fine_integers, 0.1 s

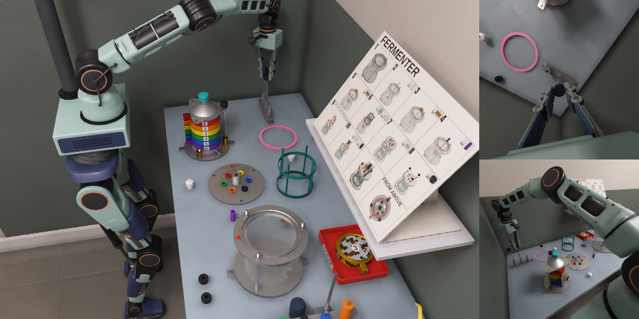R 640 243 186, 2 -2 -100, -71 71 -3, 25. Base. Camera 235 -1204 1065, 15 73 -67, 98 -20 0
64021,24344,18624,-11972,28966,-448,2508,0,0,0

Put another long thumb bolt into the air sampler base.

64021,24344,20624,-12001,29033,-373,0,6,-2,-1
